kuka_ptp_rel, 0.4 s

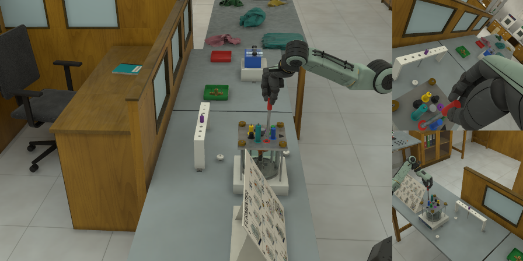R joints 16 70 47 -43 -108 70, 756 -340 404, -1 -7 -100, -24 -97 7, 8, tips 20 42 148, 30 70 150, 8 70 150, -13 52 68. Torso joints 678. Base. Camera 1716 920 1151, -40 -78 -49, -88 47 -3

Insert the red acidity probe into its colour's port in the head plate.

PTP_REL {A1 0.38, A2 1.66, A3 -4.99, A4 -0.02, A5 1.68, A6 0.90}
GRIP(0.0)
